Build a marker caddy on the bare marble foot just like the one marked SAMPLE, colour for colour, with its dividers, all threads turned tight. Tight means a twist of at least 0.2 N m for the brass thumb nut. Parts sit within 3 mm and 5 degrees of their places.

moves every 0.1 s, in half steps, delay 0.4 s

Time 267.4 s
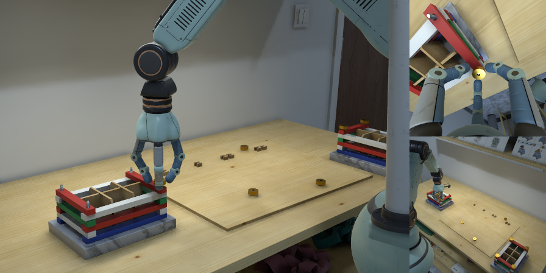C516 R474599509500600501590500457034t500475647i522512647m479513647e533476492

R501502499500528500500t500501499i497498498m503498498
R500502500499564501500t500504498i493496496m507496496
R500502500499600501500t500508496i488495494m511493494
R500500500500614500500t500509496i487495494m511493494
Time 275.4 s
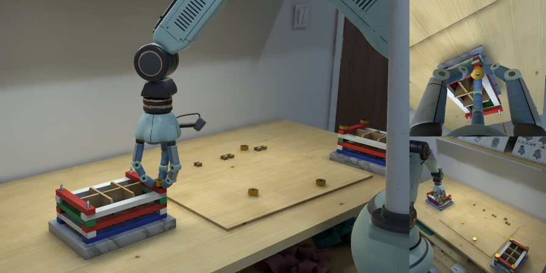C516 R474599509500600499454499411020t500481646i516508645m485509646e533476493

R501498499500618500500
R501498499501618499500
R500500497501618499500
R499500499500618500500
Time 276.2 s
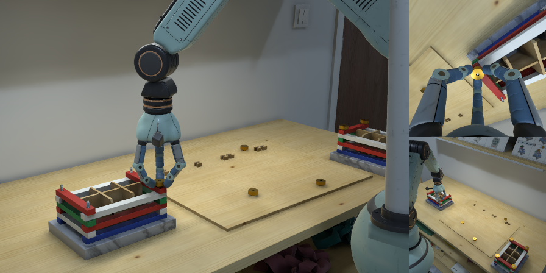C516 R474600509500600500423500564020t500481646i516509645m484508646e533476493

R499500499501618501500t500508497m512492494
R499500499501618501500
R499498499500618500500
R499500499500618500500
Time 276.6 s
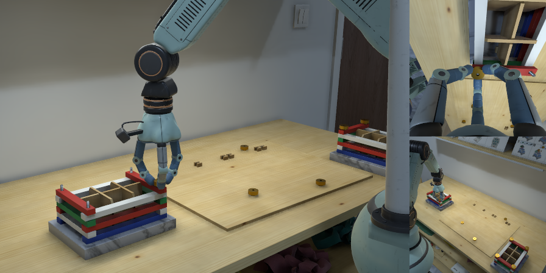C516 R474600509501600500502500600020t500482645i516509646m484509647e533476493

R499500499501618499500
R499500499501618499500
R500500500500608500500
R500500500501570501500
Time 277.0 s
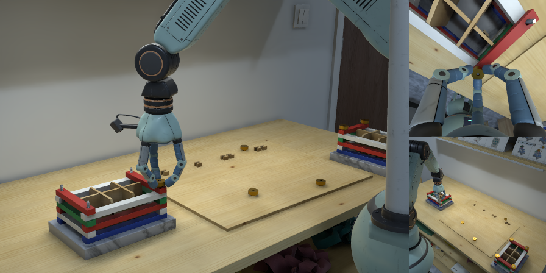C516 R474600509500600499572500570020t500482646i516509646m484509647e533476493

hold
hold
R499500501500500500500
R499500501500498500500t500506497i492496496m508494495
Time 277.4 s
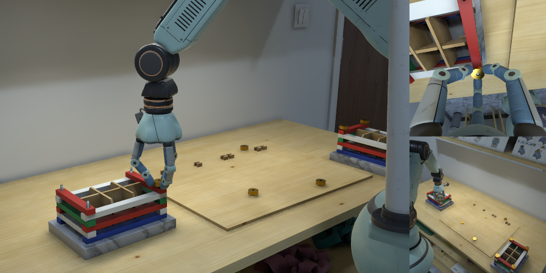C516 R474600509500600499600500492020t500482646i516509646m485509646e533476492

R499498501500488500500t500502499i497499499m503498499
R499498501500472500500t500499500i501500500m499500500
R497498500500436500500t500497500i503501500m498502500
R497498500500402500500t500495500i505501500m497503500
R500500500499384499500t500496500
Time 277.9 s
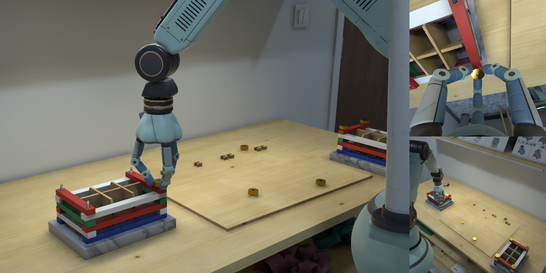C516 R474600509500600500600500491020t500482646i516509646m485509646e533476492

R501500501499380499500t500498500i502501500m499502499
R501500501499384501500t500499500m498501499
R500500500499384501500
R501500499500382500500t500499500i501501500m498501500
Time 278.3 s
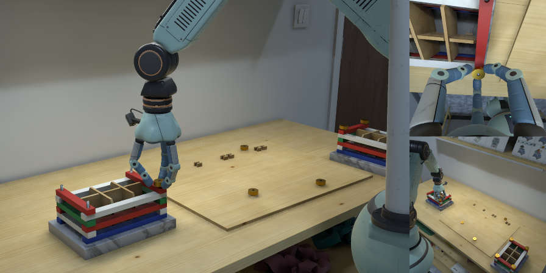C516 R474599509500600500593500536027t500479646i519511646m481510647e533476492

R500500500499382499500t500499501
R500500500499382499500
R500502500497382500500
R500500500499382501500
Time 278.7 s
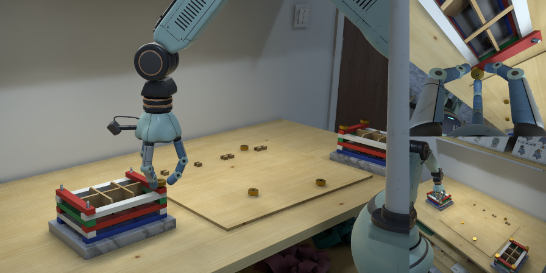C516 R474599509500600500529500596031t500476646i521511646m479512646e533476492

R500500500499384501500
R500500500500382500500
R500500500500382500500
R500500500499384499500
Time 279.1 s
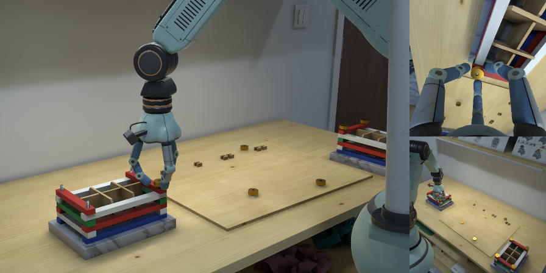C516 R474599509501600500443501582033t500475647i522512646m479512646e533476492

R500500500499384499500
R500500500500384500500
R500500500499382501500
R500500500497380500500
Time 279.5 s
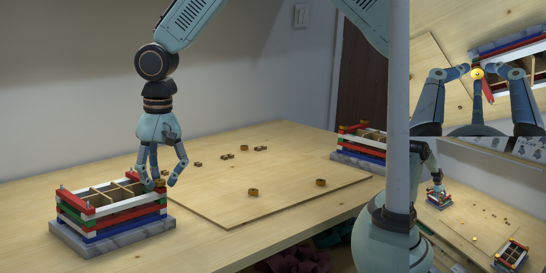C516 R474599509500600500400500507033t500475647i522512646m478512646e533476492

R500500500500382500500
R500500500500384500500
R500500500500382500500
R500500500500382500500
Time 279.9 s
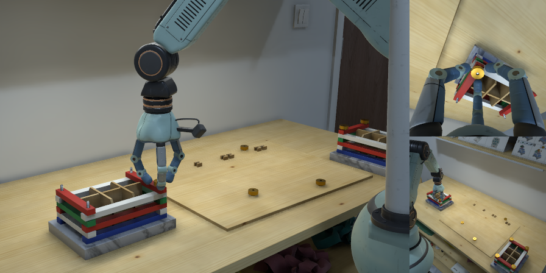C516 R474599509500600500432500427033t500475647i522512646m479512646e533476492

R500500500499382499500
R500500500497382500500
R500500500499390501500
R500500500500434500500
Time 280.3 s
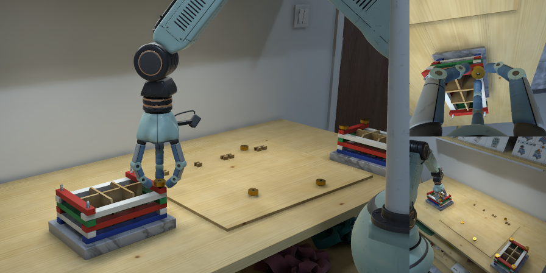C516 R474599509500600500515500401033t500475647i522512646m478512646e533476492

R500500500500476500500
hold
hold
Rt500506500i496498501m504498501
